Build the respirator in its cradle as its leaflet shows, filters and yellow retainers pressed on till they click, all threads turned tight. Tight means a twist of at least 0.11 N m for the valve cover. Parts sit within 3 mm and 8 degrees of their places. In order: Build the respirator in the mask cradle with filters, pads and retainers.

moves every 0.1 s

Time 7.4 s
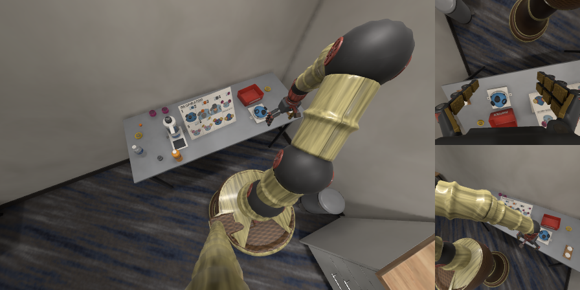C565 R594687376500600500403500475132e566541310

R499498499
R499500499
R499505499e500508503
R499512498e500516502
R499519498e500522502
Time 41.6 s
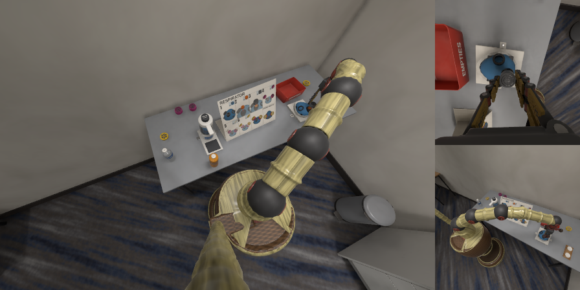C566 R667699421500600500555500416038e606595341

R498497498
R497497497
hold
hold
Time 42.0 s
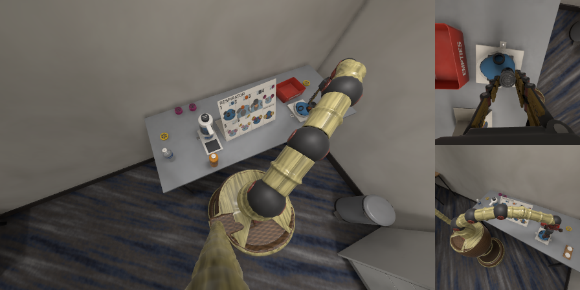C566 R666699420500600500555500416038e606594341

hold
R499498499
hold
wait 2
R499502498
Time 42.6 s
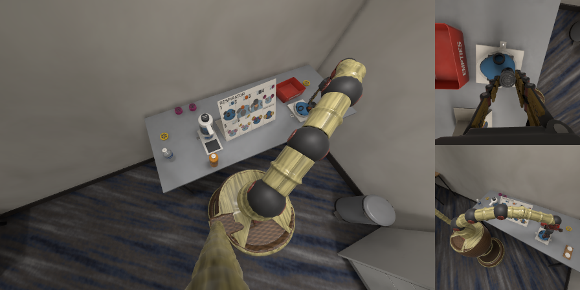C566 R666699421500600500555500416038e606594341

R499506498
R498510498
R498511498
R498509498
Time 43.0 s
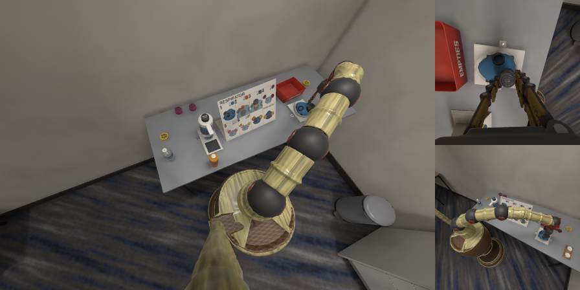C566 R666703420500600500555500416038e606596341

R499506499
R499504499
R499503498500501500500
R499501498500511500500
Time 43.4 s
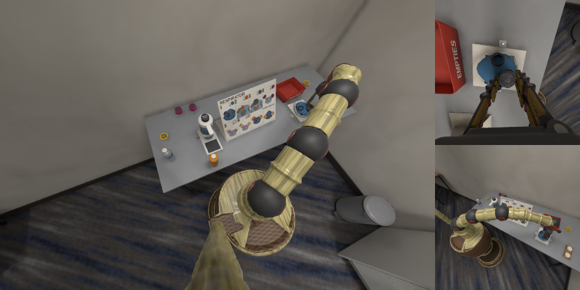C566 R666706421500600500554500416038e606598342

R499501498500523501500
R499501498500538501500
R499501497500549500500
R499501497500554500500
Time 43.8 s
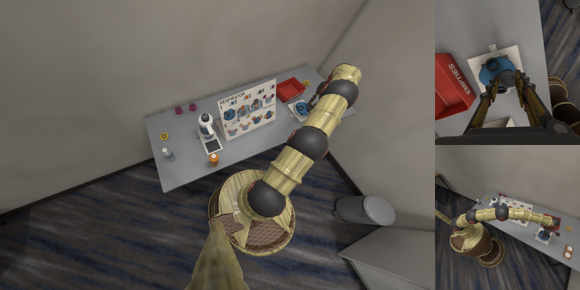C566 R666706421500600500508500400038e607598342

R498501497500555501500
R498501497500556501500
R498501497500556500500
R498501497500556500500
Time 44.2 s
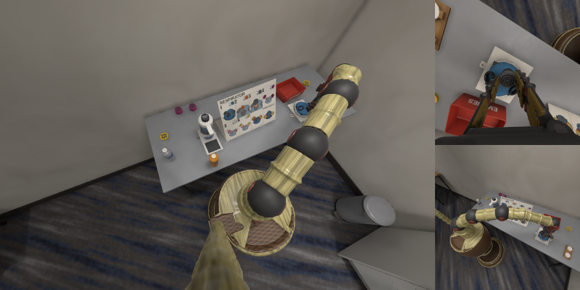C566 R666706421500600500434500425038e607598342

R498501497500556501500
R498501498500556501500
R497501498500555500500
R497501498500555500500
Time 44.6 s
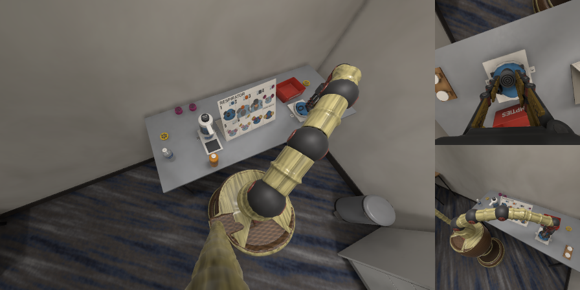C566 R666706420500600500400500495038e607598342

R497501498500556500500
R498501498500556500500
R498501499500556500500
R498501499500556500500
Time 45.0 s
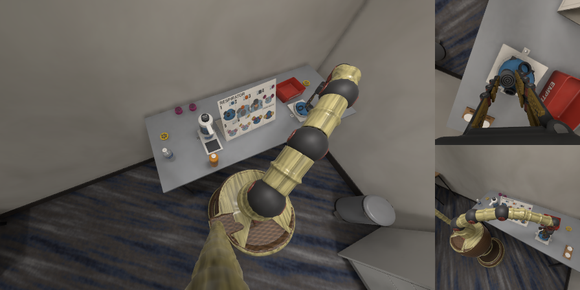C565 R666706421500600500427500568038e607598342

R498501499501556500500
R498501499500555500500
R498501499500555500500
R498501500501556500500
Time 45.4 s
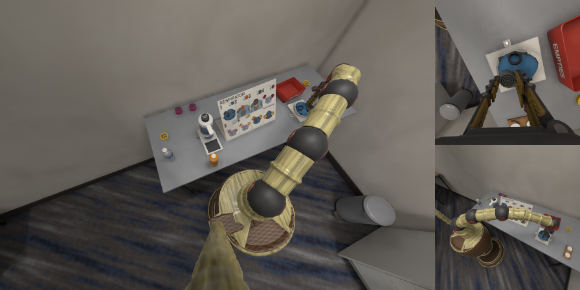C565 R666706421500600500498500600038e607598342

R499501500500556500500
R499501500500556500500
R499501500501556500500
R499501500500556500500
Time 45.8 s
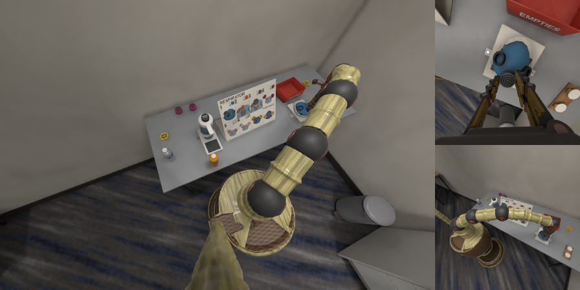C565 R666706421500600500570500571038e607598343

R499501500500555500500
R499501500501555500500
R499501500501554500500
R499501499500545500500
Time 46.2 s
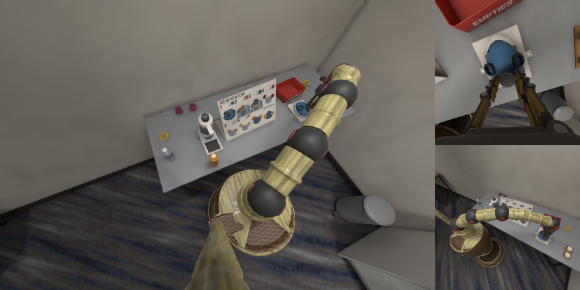C565 R666706421500600500600500500038e607599343

R499501499500533500500
R499501499501518500500
hold
hold
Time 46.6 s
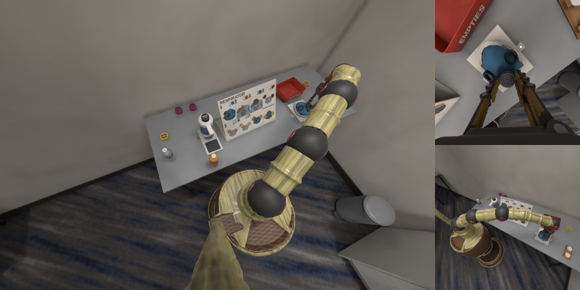C565 R666706421500600500595500470038e607599342

R499498498
hold
hold
hold
